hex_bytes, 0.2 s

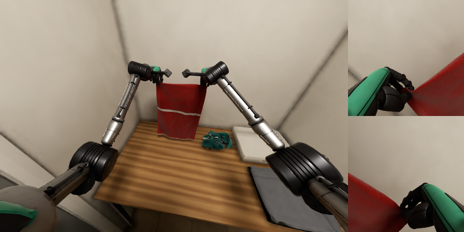R 153 236 590, 7 87 50, 13 -50 86, 0, tips 16 47 121, 22 59 126, 3 56 125, -13 51 121, -28 53 109. L -88 237 628, 6 87 49, -13 50 -86, 0, tips 17 -48 121, 29 -58 126, 3 -57 125, -13 -52 121, -27 -54 109. Base. Head 9 35. Camera 732, 0 60 80, 100 0 0

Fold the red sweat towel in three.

818762897800800800FFF8008008008008008008008008008008008008008008007E989289F7FF80A7D9FFF800800800800800800800800800800800800800800800800800800800800
